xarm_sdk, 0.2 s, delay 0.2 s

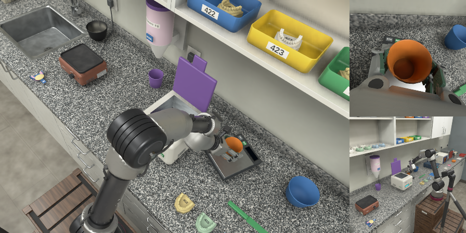R 860 -205 110, 66 -38 -65, -49 -87 0, 73. Camera 216 -355 1073, 49 36 -80, 68 -73 9
arm.set_servo_cartesian([860.2, -204.8, 109.6, 179.7, -49.4, -29.4])
arm.set_gripper_position(557)

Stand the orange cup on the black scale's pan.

arm.set_servo_cartesian([874.1, -213.6, 93.4, 179.8, -49.4, -28.0])
arm.set_gripper_position(517)
